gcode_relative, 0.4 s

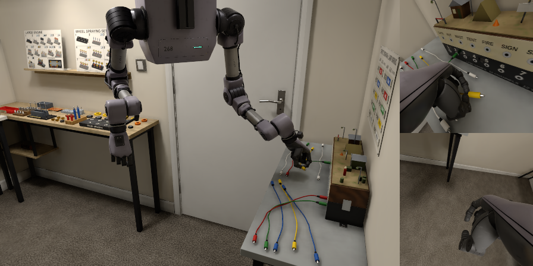R 89 -281 137, -49 -4 -87, 87 1 -49, 10, tips 15 29 108, 22 64 109, 5 44 74, -11 40 66, -27 38 60. L 336 423 55, 33 -15 -93, 15 -97 21, 0, tips 14 -38 108, 21 -51 109, 5 -45 63, -12 -43 56, -28 -40 51. Base. Camera 1173 -399 646, -86 36 -35, 39 92 -3

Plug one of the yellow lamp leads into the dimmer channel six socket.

T1 G91 G1 X0.0 Y0.0 Z0.0 A0.0 B0.0 C0.0 S10.0
T2 G91 G1 X7.1 Y-22.6 Z4.8 A-2.0 B5.2 C27.5 S0.0
